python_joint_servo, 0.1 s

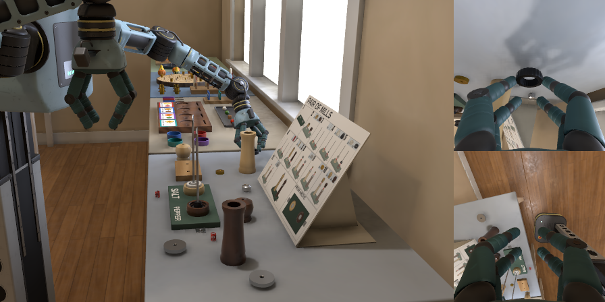R joints 72 97 -47 130 -72 107 34, 315 -359 341, 0 0 -100, -100 -6 0, 27, tips 18 -22 132, 19 21 131, -19 21 131, -19 -21 131. L joints 72 63 -107 57 -36 49 2, 541 430 51, 34 -46 -82, 81 59 0, 37, tips 18 26 131, 19 -27 131, -19 -20 130, -19 20 130. Torso joints 753. Base. Camera 606 -1130 542, -10 95 -31, 99 11 1
right.servo_j([1.248, 1.688, -0.818, 2.268, -1.256, 1.870, 0.587])
right.gripper.move(0.027)
right.move_thumb(0.018, -0.022, 0.132)
right.move_index(0.019, 0.021, 0.131)
right.move_middle(-0.019, 0.021, 0.131)
right.move_ring(-0.019, -0.021, 0.131)
left.servo_j([1.261, 1.098, -1.866, 0.993, -0.620, 0.848, 0.034])
left.gripper.move(0.037)
left.move_thumb(0.018, 0.026, 0.131)
left.move_index(0.019, -0.027, 0.131)
left.move_middle(-0.019, -0.020, 0.130)
left.move_ring(-0.019, 0.020, 0.130)
torso.move(0.753)
base.move(0.000, 0.000, 0.000)

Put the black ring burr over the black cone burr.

right.move_index(0.019, 0.021, 0.132)
right.move_ring(-0.019, -0.020, 0.130)
left.servo_j([1.411, 1.162, -1.871, 1.054, -0.698, 1.008, 0.054])
left.gripper.move(0.022)
left.move_thumb(0.018, 0.022, 0.130)
left.move_index(0.019, -0.019, 0.129)
left.move_ring(-0.019, 0.019, 0.130)
